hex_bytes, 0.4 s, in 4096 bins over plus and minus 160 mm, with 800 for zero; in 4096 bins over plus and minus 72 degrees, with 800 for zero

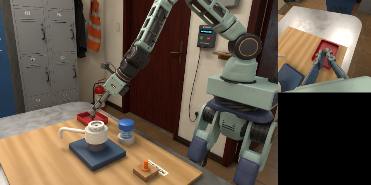R -167 341 795, -60 79 10, 17 1 99, 11. Camera 408, 1 31 95, 100 -4 0

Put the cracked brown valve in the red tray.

7E6801828800800800C10
